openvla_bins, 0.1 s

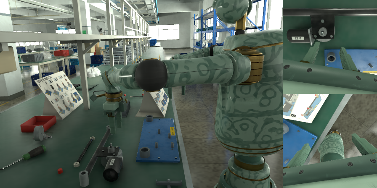R 223 5 1397, 4 97 23, 76 -18 62, 110. L -103 140 919, 4 97 25, 30 -25 92, 54. Base. Camera 500, -4 -97 -25

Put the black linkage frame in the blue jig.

128 128 128 128 128 128 255 123 137 126 128 128 128 126 128 128 128
